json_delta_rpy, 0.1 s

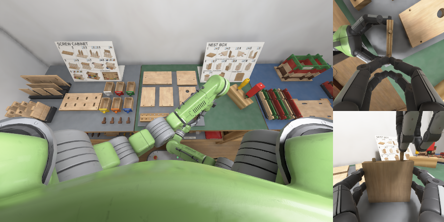R 403 -167 82, 87 -49 0, -49 -87 -1, 102, tips 18 -59 147, 18 59 147, -18 59 147, -18 -59 147. L 386 -214 155, 0 0 -100, 87 -49 0, 0, tips 18 6 146, 18 -5 146, -18 -6 147, -18 6 147. Base. Head 0 65. Camera 93 -2 787, 42 0 -91, 0 -100 0

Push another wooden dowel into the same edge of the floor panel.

{"right": {"grip": 0.69}, "left": {"position": {"x": -0.2, "y": 0.0, "z": -4.8}, "thumb": {"thumb_x": 0.0, "thumb_y": -2.3, "thumb_z": -1.3}, "index": {"index_x": 0.0, "index_y": 3.6, "index_z": -2.5}, "middle": {"middle_x": 0.0, "middle_y": 3.1, "middle_z": -1.8}, "ring": {"ring_x": 0.0, "ring_y": -3.1, "ring_z": -1.8}}}
